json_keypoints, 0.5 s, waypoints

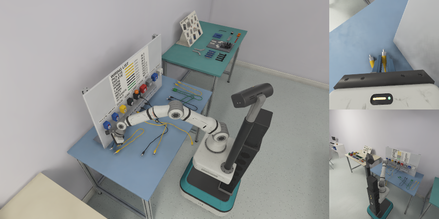R 695 432 27, 23 41 -88, 87 -50 -1, 13. Base. Camera -20 948 1254, 34 -60 -72, -87 -49 0
{"arm": {"points": [666.8, 383.1, 132.6, 680.2, 440.6, 26.8, 708.9, 423.9, 26.6]}, "base": [0.0, 0.0, 0.000]}

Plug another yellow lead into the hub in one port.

{"arm": {"points": [601.4, 354.0, 189.9, 642.0, 394.3, 83.9, 653.8, 377.2, 83.9]}, "base": [-0.4, -0.1, -0.001]}
